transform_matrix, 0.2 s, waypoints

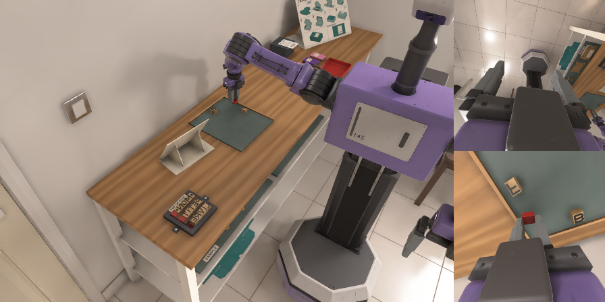R -106 -694 63, 0 0 -100, 95 -31 0, 22. L 573 191 470, 0 0 -100, 0 -100 0, 94. Base. Camera 1018 36 1033, -58 -40 -71, -57 82 0
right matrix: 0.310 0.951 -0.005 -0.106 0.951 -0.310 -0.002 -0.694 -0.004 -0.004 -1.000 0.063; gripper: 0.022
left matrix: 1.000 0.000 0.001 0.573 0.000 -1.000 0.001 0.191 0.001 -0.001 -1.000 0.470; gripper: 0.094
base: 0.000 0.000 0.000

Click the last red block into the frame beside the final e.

right matrix: 0.212 0.977 -0.005 -0.070 0.977 -0.212 -0.003 -0.680 -0.004 -0.004 -1.000 0.094; gripper: 0.016
left matrix: 1.000 0.000 0.000 0.573 0.000 -1.000 0.000 0.191 0.000 0.000 -1.000 0.469
